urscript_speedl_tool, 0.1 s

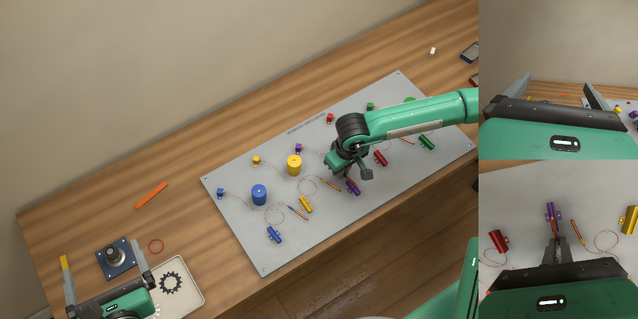R 205 1185 633, 0 100 1, -85 0 -53, 10. L -287 781 258, -42 24 88, 90 3 43, 110. Base. Camera 2018, -6 86 50, 100 7 0

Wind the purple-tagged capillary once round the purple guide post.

speedl(in_tool([0.000, 0.000, 0.000, 0.00, 0.00, 0.00]), a=5) # right
rq_move(255) # right
speedl(in_tool([0.002, 0.002, -0.005, 0.00, 0.00, 0.00]), a=5) # left
rq_move(0) # left
set_base([0.000, 0.000, 0.00])
